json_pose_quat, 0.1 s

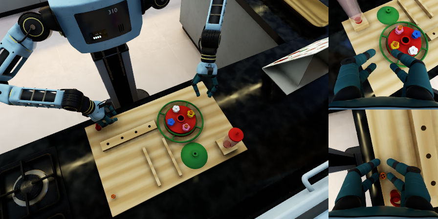R 351 -123 37, 8 43 -90, 98 -19 0, 12, tips 19 -14 131, 19 15 131, -19 15 131, -19 -16 131. L 455 284 129, 55 -31 -77, -49 -87 0, 32, tips 19 24 131, 19 -24 131, -19 -24 131, -19 24 131. Base. Camera 805 -77 880, -41 20 -89, 42 91 1
{"right": {"position": [0.351, -0.123, 0.037], "rotation": [0.144, -0.752, -0.620, -0.173], "gripper": 0.012, "thumb": [0.019, -0.014, 0.131], "index": [0.019, 0.015, 0.131], "middle": [-0.019, 0.015, 0.131], "ring": [-0.019, -0.016, 0.131]}, "left": {"position": [0.455, 0.284, 0.129], "rotation": [0.085, 0.911, -0.237, 0.326], "gripper": 0.032, "thumb": [0.019, 0.024, 0.131], "index": [0.019, -0.024, 0.131], "middle": [-0.019, -0.024, 0.131], "ring": [-0.019, 0.024, 0.131]}, "base": [0.000, 0.000, 0.000]}

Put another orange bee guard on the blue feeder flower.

{"right": {"position": [0.352, -0.123, 0.037], "gripper": 0.010, "thumb": [0.019, -0.012, 0.130], "index": [0.019, 0.013, 0.131], "middle": [-0.019, 0.012, 0.131], "ring": [-0.019, -0.014, 0.131]}, "left": {"rotation": [0.085, 0.911, -0.237, 0.327], "index": [0.019, -0.024, 0.132], "middle": [-0.019, -0.024, 0.132]}}
